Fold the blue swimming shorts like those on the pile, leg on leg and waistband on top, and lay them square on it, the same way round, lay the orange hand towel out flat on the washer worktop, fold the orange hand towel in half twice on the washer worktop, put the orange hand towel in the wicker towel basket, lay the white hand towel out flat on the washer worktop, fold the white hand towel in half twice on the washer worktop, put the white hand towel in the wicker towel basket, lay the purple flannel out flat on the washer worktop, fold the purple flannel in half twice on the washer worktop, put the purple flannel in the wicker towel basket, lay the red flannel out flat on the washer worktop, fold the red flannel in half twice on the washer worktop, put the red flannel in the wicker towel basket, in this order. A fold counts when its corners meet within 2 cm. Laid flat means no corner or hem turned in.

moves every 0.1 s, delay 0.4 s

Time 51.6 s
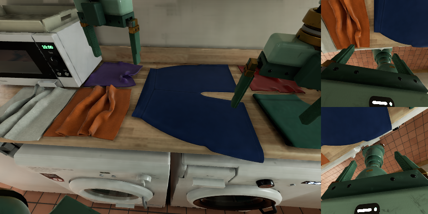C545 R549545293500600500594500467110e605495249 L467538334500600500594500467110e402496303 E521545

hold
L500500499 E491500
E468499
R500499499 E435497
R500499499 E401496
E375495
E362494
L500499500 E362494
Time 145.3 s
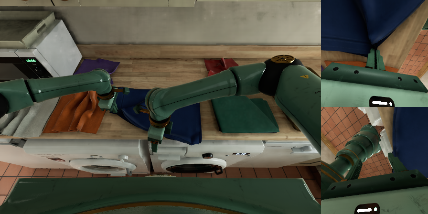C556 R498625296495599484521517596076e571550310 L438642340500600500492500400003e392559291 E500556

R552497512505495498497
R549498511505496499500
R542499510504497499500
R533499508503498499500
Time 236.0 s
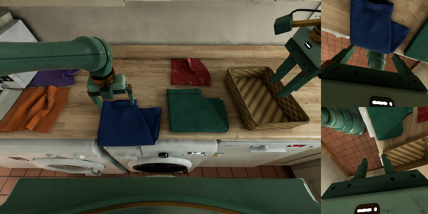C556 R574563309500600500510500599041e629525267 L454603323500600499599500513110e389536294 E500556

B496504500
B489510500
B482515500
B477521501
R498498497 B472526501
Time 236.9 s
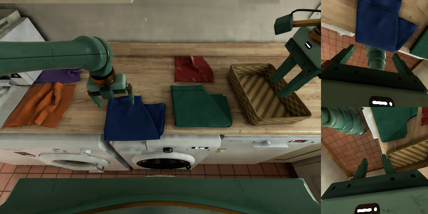C556 R574563309500600500510500599041e628525267 L454603323500600499599500513110e388536294 E500556

B468529501
B471526501
B476521500
B482516500
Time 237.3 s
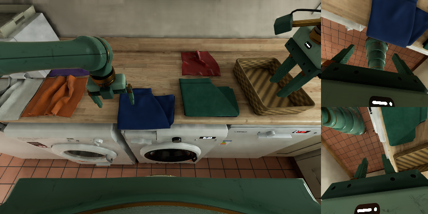C556 R574562309500600500510500599041e630525269 L454603323500600499599500513110e390536296 E500556

B489510500
hold
hold
hold
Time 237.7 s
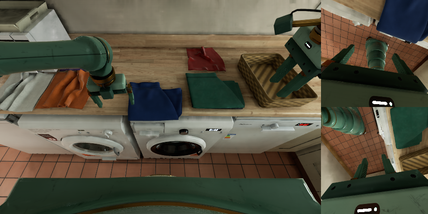C556 R574562310500600500510500599041e629525268 L454603323500600500599500513110e389536295 E500556

hold
hold
hold
hold
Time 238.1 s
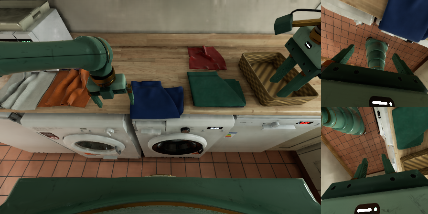C556 R574563309500600500510500599041e628525267 L454603323500600499599500513110e388536294 E500556

hold
E500494
E500484
E500479
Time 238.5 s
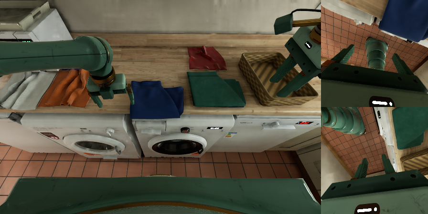C556 R574562309500600500510500599041e629525267 L454603323500600499599500513110e389536294 E500556

hold
hold
hold
hold
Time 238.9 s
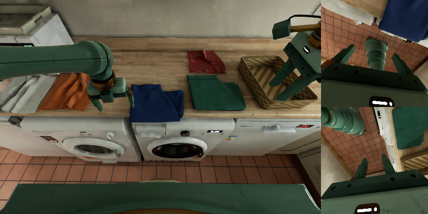C553 R574563309500600500510500599041e629526267 L454604322500600499599500513110e389537294 E500553

hold
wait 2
R494506508503500500500 L500502501502504501500
R487513516506500500500 L501504503504508501496
R481519523508499500500 L501506505506511502500
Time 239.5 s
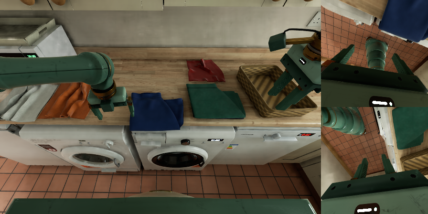C552 R574564308500600500510500599041e629527266 L454604322500600499599500513110e389538293 E500552

R478522527510499500503 L502507506508513503500
R476524528511499500500 L502507505508514503500
R476524527511500500500 L502507505508514503496
R477524525511500500500 L502508505509514503500
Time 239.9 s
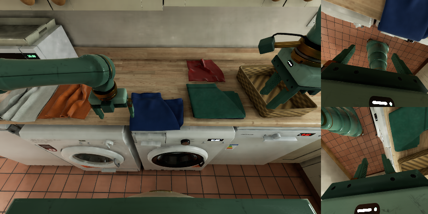C552 R569569314500600507510493599041e626529271 L454606323498600505600502503106e389539293 E500552

R478524523512499500503 L503508504509514502497
R478523521512499500500 L503509503508514502500
R479523519512499500500 L503509503508514503500
R480523516511499500500 L503509503509514503500
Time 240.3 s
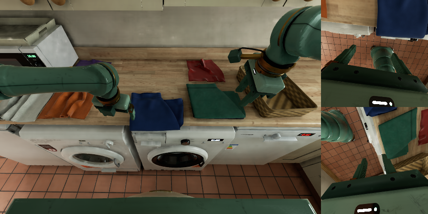C552 R559579326500598521509479597044e621535280 L455609326496598518598507483102e390542293 E500552

R481523514511499501504 L503509503509515503495
R481523511512500501500 L502509501508514503500
R482523508512499500500 L502509501509513504500
R483522506512499499500 L501510501510511506500
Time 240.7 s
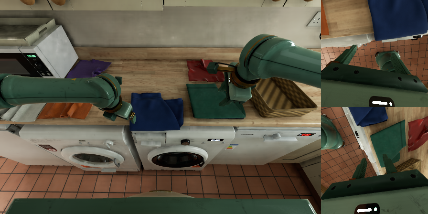C552 R550589334500593537507463593047e615543285 L456613327497595530592515464099e390547292 E500552

R484522504511499499503 L502510500511510508496
R484522501511499499500 L502509500511509508500
R483522499512499499500 L502509499511509508500
R483521497512499499500 L502510498511509508500
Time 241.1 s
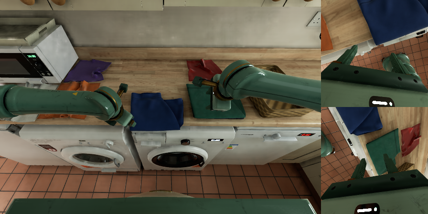C552 R543598338499587549506451587051e612550287 L457617328498591541583524450094e389550291 E500552

R483520496511499499504 L503510497511509509496
R484520494511499499500 L503510497511509509500
R484520493511499499500 L503510497511509509500
R484521493511499499500 L503510497512509508500
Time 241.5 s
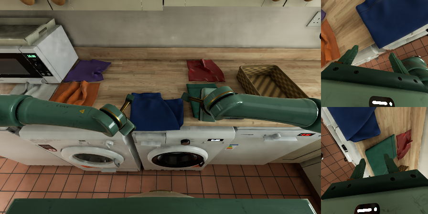C552 R536608338500576565505436576054e605562288 L458622328494582557570545444090e392556291 E500552

R485521492511499499504 L503511497512509508496
R486520492511498499500 L503512497511509508500
R486520492511498499500 L503512497511509509500
R487521492511499499500 L504512497511509509500
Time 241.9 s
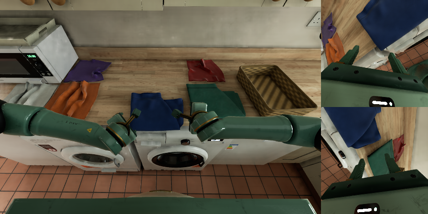C552 R529617336500565576503424565058e599573287 L459626327492570571555562445086e396563291 E500552

R488522492511499499503e483518495 L504513498511509508496e512510501
R489522493511499499500e483516495 L504514499511509508500
R490522494511499499500e483517494 L503515500511508509497
R490523495511499500500e482517492 L502516500512506510500
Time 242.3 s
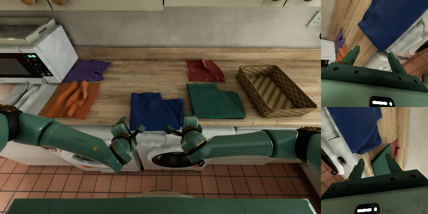C552 R523626333500552585501415552062e593582284 L461632326495556582538577450082e400569291 E500552

R491524495511499500503e481517491 L502517500513504510500e514523490
R492525495511500500500e479517490 L502519500513503510500e514526487
R493525495511500500500 L502520499513503509496e514526486
R494522496510500500500 L502518499511503508500e514522487
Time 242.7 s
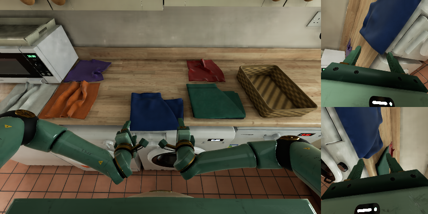C552 R518636331499537593500407537065e585589281 L462638326498541591522589460075e406574290 E500552

R495519496508500500500 L502516500509503507500e512518488
R497514497506500500500 L501513500507502506500
R498510498504499500503 L501510500505501504500
R499506499
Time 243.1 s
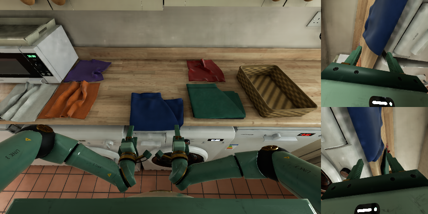C552 R515647329499522598500402522068e576596277 L463646326498523597507597477071e412585285 E500552

R500502500500500500500
L500500499500500500500
hold
hold
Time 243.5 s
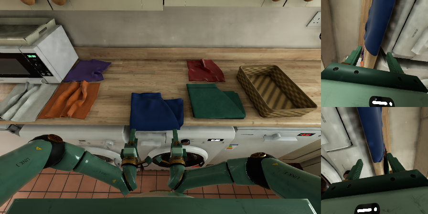C552 R514652328498515599500401515071e571599274 L464651326499515599500599485071e416590282 E500552

hold
R500500501 L500500502
R500499503 L500500504
R500499504 L500500505
R500499505 L499500505e498500499
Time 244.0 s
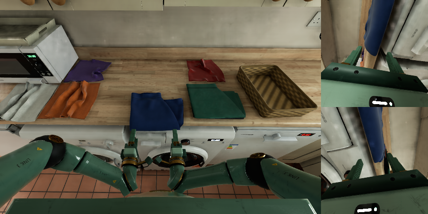C552 R514652329499515599500401515071e571599274 L464651326499515599500599485071e416590282 E500552

R500499505 L499499506e497500499
R500499504 L499500506e498500499
R500499504 L500500505
R501499505 L501500505
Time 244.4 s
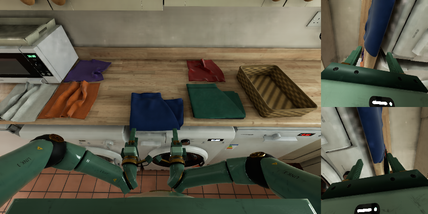C552 R514652330499515599500401515071e571599274 L464651328499515599500599485071e416590282 E500552

R501499505 L501500505
R500499505 L500500506
R500499505 L499500506
R500499505 L499500505
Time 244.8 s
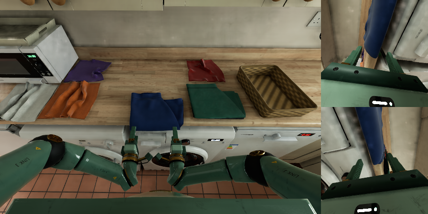C552 R514651332499515599500401515071e571598275 L463651330499515599500599485071e415590282 E500552

R500499505 L500500505
R500499505 L500500506
R500499505 L500500506
R500499505 L500500505
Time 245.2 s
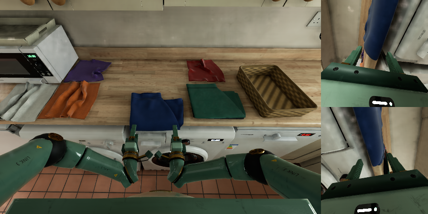C552 R515651335499515599500401515071e570598277 L463651333499515599500599485071e416589283 E500552

R500499504 L500500505
R500499504 L500500505
R500499505 L500500505
R501499505 L500500505
